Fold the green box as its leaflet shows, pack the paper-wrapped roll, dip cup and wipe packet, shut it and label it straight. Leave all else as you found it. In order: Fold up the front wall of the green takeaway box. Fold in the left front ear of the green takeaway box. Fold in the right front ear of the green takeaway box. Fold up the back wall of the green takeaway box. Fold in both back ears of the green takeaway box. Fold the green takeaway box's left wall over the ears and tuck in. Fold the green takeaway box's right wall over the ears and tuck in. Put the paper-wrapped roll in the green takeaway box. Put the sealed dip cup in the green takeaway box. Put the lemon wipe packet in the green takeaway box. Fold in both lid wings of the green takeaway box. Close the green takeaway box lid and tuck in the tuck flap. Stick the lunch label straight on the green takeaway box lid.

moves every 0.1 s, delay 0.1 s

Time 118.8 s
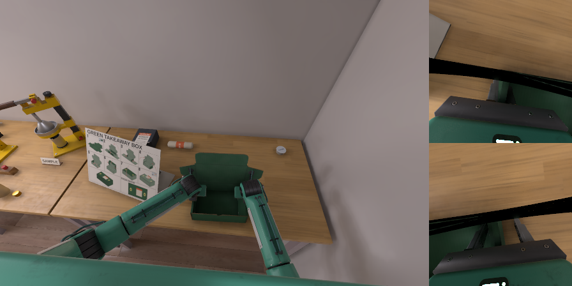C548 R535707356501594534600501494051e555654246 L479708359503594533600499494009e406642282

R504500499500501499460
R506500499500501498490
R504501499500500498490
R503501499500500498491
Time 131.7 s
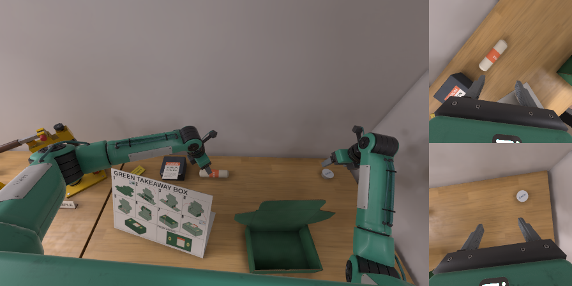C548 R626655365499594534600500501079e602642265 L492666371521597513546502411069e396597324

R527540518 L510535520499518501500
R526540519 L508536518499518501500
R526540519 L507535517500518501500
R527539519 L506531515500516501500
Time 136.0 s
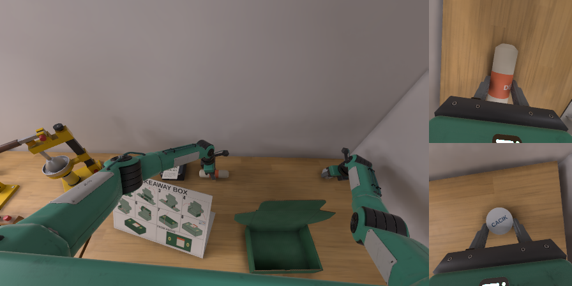C548 R652708385500594534600500501056e608624290 L501707386520598499496500400046e432612326

R496482489 L502477493
R494480480 L505470486
R491479470 L507465480
R489481461e494525458 L510462474
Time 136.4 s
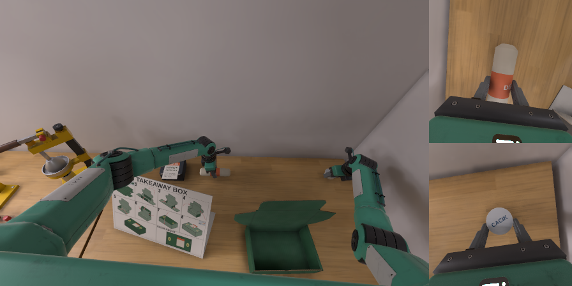C548 R651701379500594534600500501056e608631280 L503697382520598499496500400046e425608327

R487484454 L513461469
R486486451 L514461467e487486505
R485487450 L514460467e490485506
R485487451 L514460467e493487505
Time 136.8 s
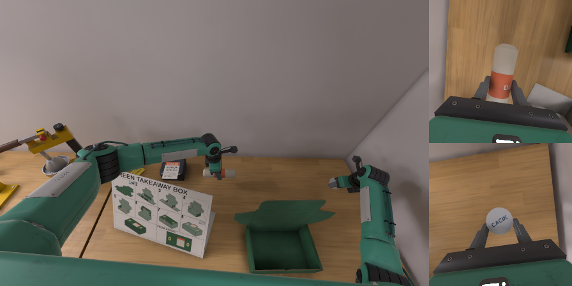C548 R646694359500594534600500501056e605642259 L508681370520598499496500400046e417603329

R485487451500499500500 L514460467500499499500e496488505
R485487450 L515460466
R484488450 L514461466
R483489450 L514461466
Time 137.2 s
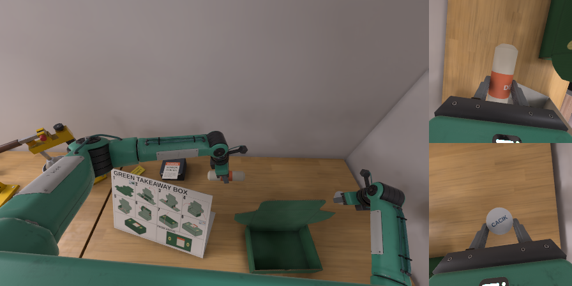C548 R640689338500594534600499501056e602647237 L515664355521598500497500400046e414597331

R482490451e485503457 L514460467
R479491453 L514461467
R476492456 L514461467
R474492460 L514461467
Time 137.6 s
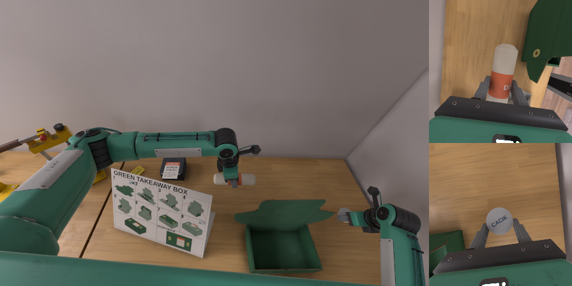C548 R633685317500594534600500501056e596648217 L521648341521598500497500400046e416592334

R474492465 L514461467e517485509
R478494473 L515463466e520485509
R485496482 L515467465e522488507
R492497491 L517476462499499500500e526494505
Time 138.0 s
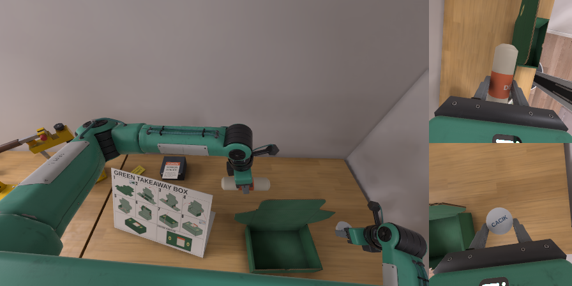C548 R623682304500594534600500500056e588646202 L528632327521598500497500400046e423587338

R496498496 L519485460
L519497458
L520506456
L521514459
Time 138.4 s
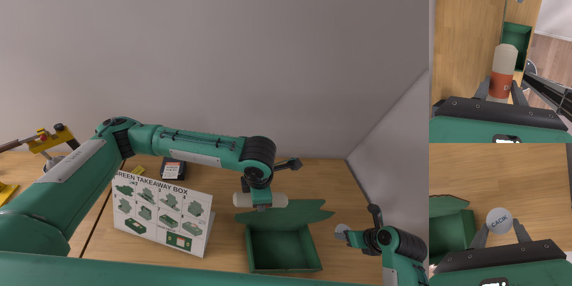C548 R622682303500594534600500501056e586646200 L536628310521598499498500400046e435586339

L521521465500499500500
L520529473
L519535481
L519541487
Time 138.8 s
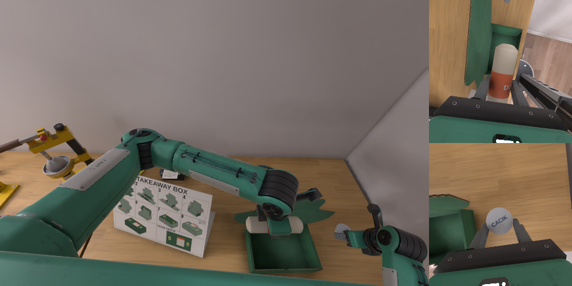C548 R622682303500594534600500501056e586646200 L545639297520598499499500400046e449593336

L519545489500499499500
L519545491
R499499499 L519546491
L519545491e518518484
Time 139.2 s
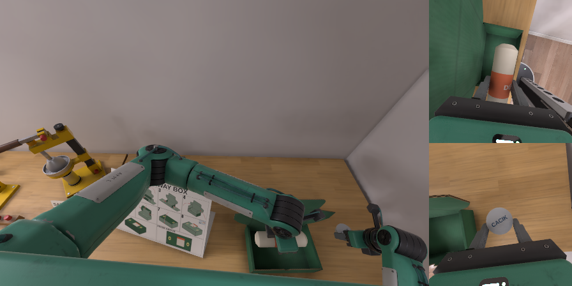C548 R622682303500594534600500501056e586646200 L554659292521598499500499400046e456604330

L519545491e519517483
L517540493501499500500e517517484
L513533494e514515485
L509522495e509510489
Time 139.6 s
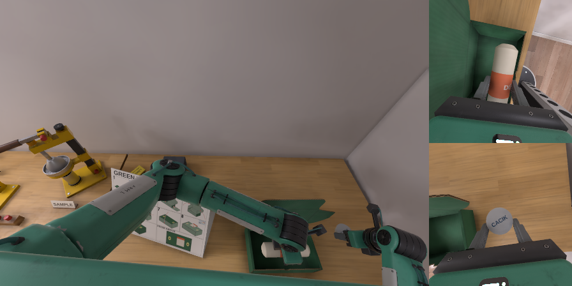C548 R622682303500594534600500501056e586646200 L562678289520598500501500400046e464612322

L505513497500500499500e505506493
L501505498e503503497
L499500499e501501499
L499499499e501499500
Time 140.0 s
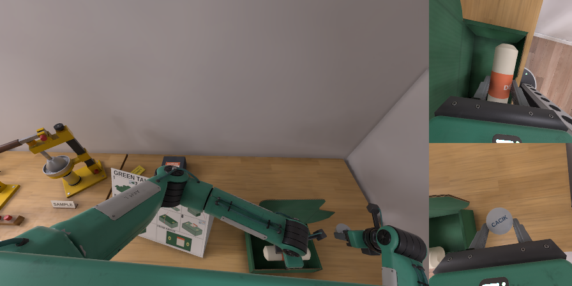C548 R622682303500594534600500501056e586646200 L565683288521598500501500400046e467615319

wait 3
R499499499
hold
R499499499
hold
hold
L498508499
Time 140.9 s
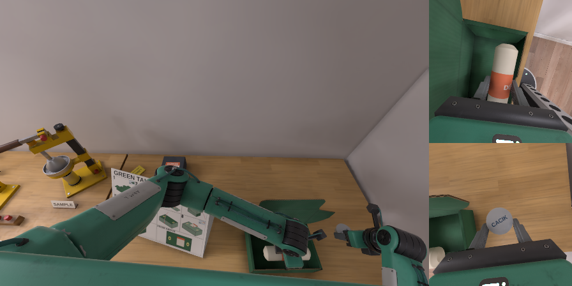C548 R622682303500594534600500501056e586646200 L565683288521598500501500400046e467615319

L497519499
L497533499
L498541499
L498540498
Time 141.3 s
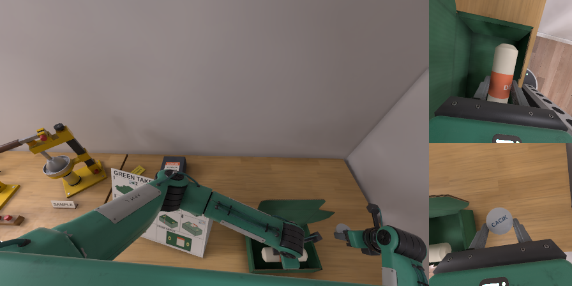C548 R622682303500594534600500501056e586646200 L564692288521598500501500400046e466619316

L498532499
L498520499e504505494
L499510499
L499502500
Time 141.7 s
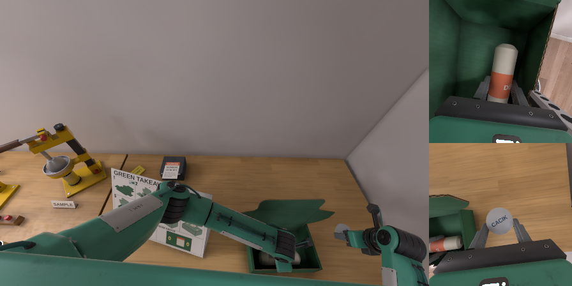C547 R622682303500594534600500501056e586646200 L564707288521598500501500400046e467624311

hold
hold
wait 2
L499500499500500500510
hold
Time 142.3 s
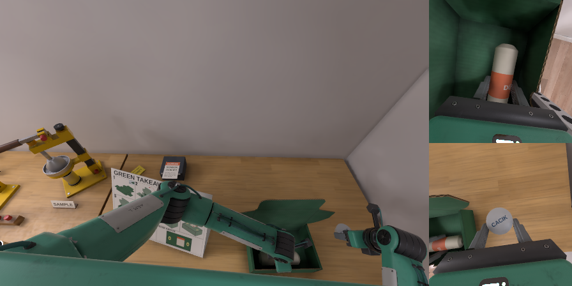C547 R622682303500594534600500501056e586646200 L564707288521598500501500400046e467624311

hold
L499499499
hold
L499498499
L499497499
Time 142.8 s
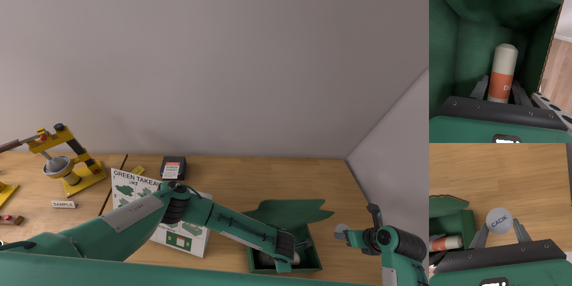C548 R622682303500594534600500501056e586646200 L564708288521598500501500400055e467624311

L497491499
L495483499
L493471500
L491462500500499500500
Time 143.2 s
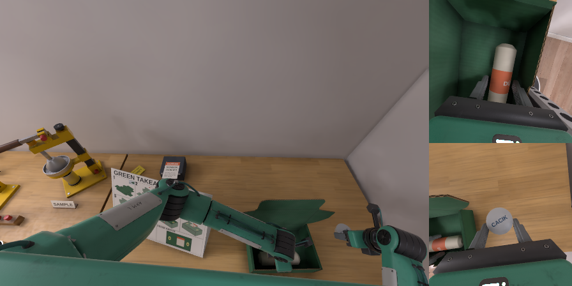C547 R622682303500594534600500501056e586646200 L563703288521598500501500400056e466623313

L487456500
L482453501500498500500e485482520
R498499499 L476455503500496500500e480481521
R496499499 L471459506500495500500
